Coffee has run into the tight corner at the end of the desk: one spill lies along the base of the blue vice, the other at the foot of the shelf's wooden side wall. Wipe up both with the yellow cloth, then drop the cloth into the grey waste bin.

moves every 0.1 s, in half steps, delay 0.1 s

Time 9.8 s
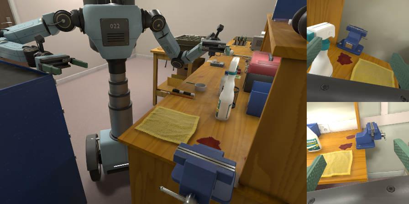C528 R429548406589508454455492411110e316536468 L570541453477507403403496522110e546577558

hold
R501492511501494498500
R504480527503484497500
R506468543504476495500
R508462556505470494500
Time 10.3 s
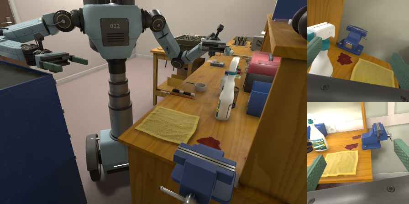C528 R429545410592507461462494408110e315534469 L570541453477507403403496522110e546577558

R508460563506466492500
R508460566505466491500
R506478575499468492500
R503502585492472494500
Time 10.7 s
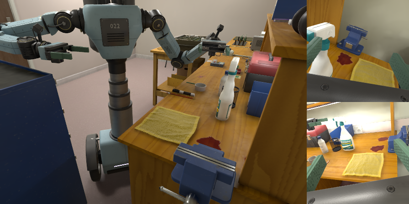C528 R431538422598503482482499402110e313529471 L570541453477507403403496522110e546577558

R498534584488480495500
R495564579481490498500
R494580570477498499500e497554570
R494586565476502501500e503552575
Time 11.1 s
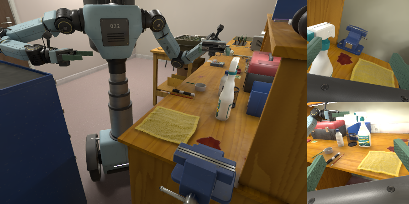C528 R431546442600499497497488401110e312536479 L570541453477507403403496522110e546577558

R494590565476504501500e509550580
R492590563477504499500e514546584
R494588565477502499500e520544586
R493584562476502501500e525538583
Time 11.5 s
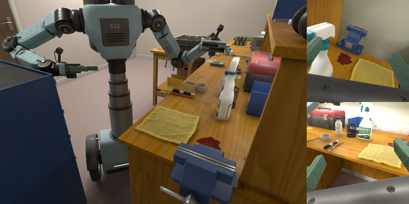C528 R429565456600497494494471405110e314547497 L570541453477507403403496522110e546577558

R495572553480502502500
R497552539486500501500
R499532523492500501500
hold
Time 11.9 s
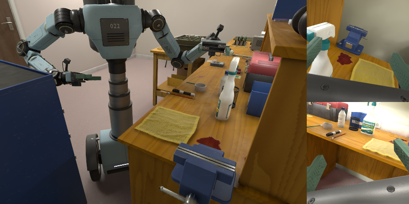C528 R428578466600496494492458409110e319554513 L570541453477507403403496522110e546577558

R499502502
hold
hold
hold
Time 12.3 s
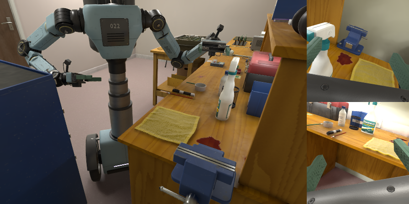C528 R428579467600496494493458410110e320554514 L570541453477507403403496522110e546577558

L495500496500502497500
L492498491498504493500
L487498484495506491500
L479496478493508486500
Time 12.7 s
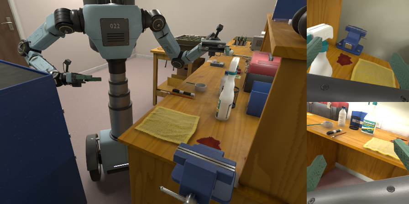C528 R428579466600496494493458410110e320554514 L569541452476506403403500524110e546577557

L472496474492510481500
L466492469489514476500e508508465
L459490464487516471500e507510457
L453488459484518469500e510508454
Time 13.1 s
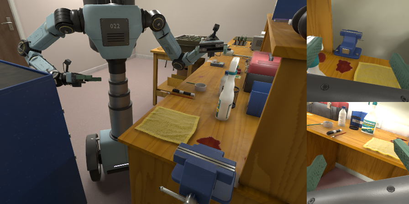C528 R428579466600496494493458410110e320554514 L562539445468504405407517532110e547579552

L446486456482520465500e512504453
L440484453479520459500e515502447
L433482453476522454500e513500443
L424480454472526452500e515496437
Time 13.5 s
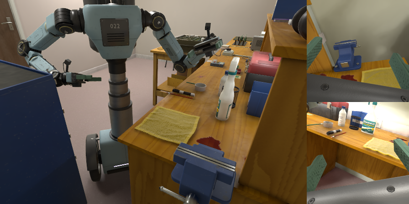C528 R428579466600496494493458410110e320554514 L550536435455502411421547540110e550580541

L420476455469526449500
L413474457465526445500
L408474461460528441500
L404474465457530439500
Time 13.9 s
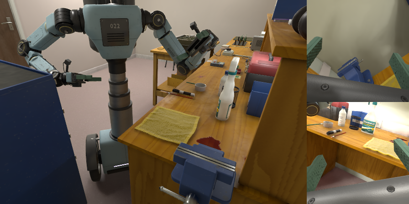C528 R428579466600496494493458410110e320554514 L532531426439502421455582537110e553578527

L403476470454532436500e518472427
L401478476448534434500e520464428
L402482481445534432500e518460427
L403486485443536430500e517454429
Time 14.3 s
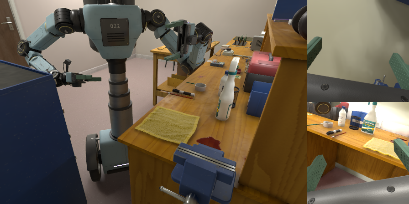C528 R428579466600496493493458410110e320554514 L511526419424510435507600507110e557573511

L407492491441538431500e516448430
L413498496439540429500e515444435
L420506499439540429500e514440439
L428512500436542430500e513434443
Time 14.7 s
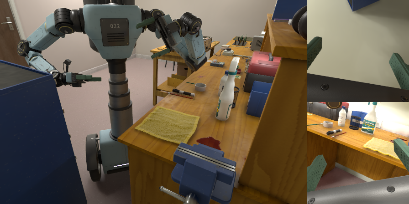C528 R428579466600496494493458410110e320554514 L491524417418527450551575458110e560562496

L438518501436544430500e513430449
L450524501439546429500e512426453
L465528502442548429500e510424459
L477532499445550432500e508424465
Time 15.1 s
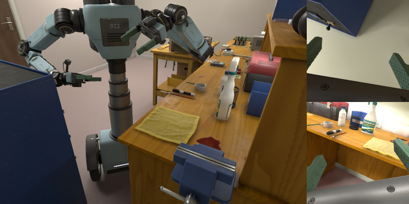C528 R428579466600496493493458410110e320554514 L478529417423549459554515417110e563547484

L490534497446550433500e507424472
L501534496451550434500e508420478
L514532493455548435500e504424483
L526530490460548436500e500426487
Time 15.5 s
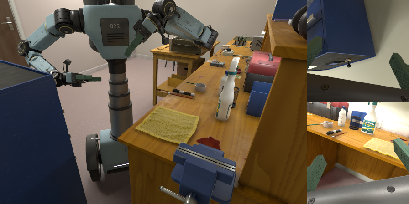C528 R428579466600496494493458410110e320554514 L476536416439570462514462409110e564531478

L534528489464548437500e504426493
L543526489468546438500e503430497
L550520487474542440500e503436503
L554510485479540444500e501430506
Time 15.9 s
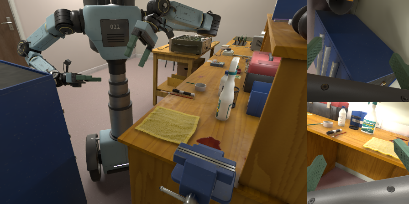C528 R428579466600496494493458410110e320555514 L484542414462583459461446426110e565515477

L559514488485538446500e501440508
L559506488487536450500e500446510
L559500488488532454500e500448513
L559500491491528457500e500458513
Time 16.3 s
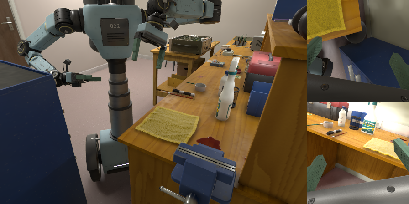C528 R428579466600496494493458410110e320554514 L496544411484588456424460448110e565502478

L555498493496526461500e498462512
L552496493498522465500e498464512
L548494495497518469500e497464513
L541492497499516473500e498472512
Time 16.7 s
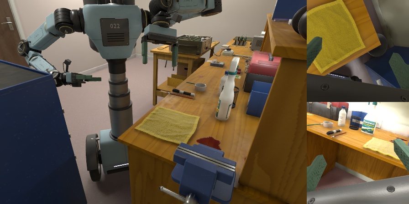C528 R428579466600496494493458410110e320554514 L508543409502589454408483464110e565493481

L534492499501512477500e500480510
L528494497501510483500e499484507
L521496499502508488500e499486507
L514496499501504493500
